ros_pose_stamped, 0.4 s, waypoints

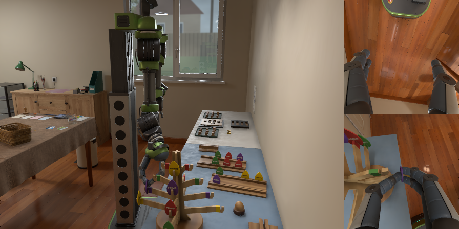R 143 -767 941, -22 -61 -76, -96 26 7, 0, tips 0 -6 144, 12 7 146, -12 7 146. L 16 422 887, 0 0 -100, -100 0 0, 126, tips 0 75 145, 12 -74 147, -12 -74 147. Base. Camera 273 -1616 1404, -5 97 -24, 100 5 0
right_pose: {position: {x: 0.1434, y: -0.7670, z: 0.9413}, orientation: {x: 0.581, y: -0.737, z: 0.181, w: 0.293}}
right_gripper: {position: 0.0000}
right_thumb: {thumb_x: 0.0000, thumb_y: -0.0061, thumb_z: 0.1440}
right_index: {index_x: 0.0115, index_y: 0.0072, index_z: 0.1456}
right_middle: {middle_x: -0.0115, middle_y: 0.0071, middle_z: 0.1457}
left_pose: {position: {x: 0.0162, y: 0.4219, z: 0.8869}, orientation: {x: 0.707, y: -0.707, z: 0.000, w: 0.001}}
left_gripper: {position: 0.1261}
left_thumb: {thumb_x: 0.0000, thumb_y: 0.0752, thumb_z: 0.1454}
left_index: {index_x: 0.0115, index_y: -0.0741, index_z: 0.1465}
left_middle: {middle_x: -0.0115, middle_y: -0.0741, middle_z: 0.1465}
base: {forward: 0.0000, left: 0.0000, turn_left: 0.000}

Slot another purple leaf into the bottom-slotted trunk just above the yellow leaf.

right_pose: {position: {x: 0.1433, y: -0.7652, z: 0.9428}, orientation: {x: 0.593, y: -0.730, z: 0.202, w: 0.273}}
right_gripper: {position: 0.0027}
right_thumb: {thumb_x: 0.0000, thumb_y: -0.0101, thumb_z: 0.1441}
right_index: {index_x: 0.0115, index_y: 0.0111, index_z: 0.1456}
right_middle: {middle_x: -0.0115, middle_y: 0.0110, middle_z: 0.1457}
left_pose: {position: {x: 0.0163, y: 0.4216, z: 0.8870}, orientation: {x: 0.707, y: -0.707, z: -0.001, w: 0.000}}
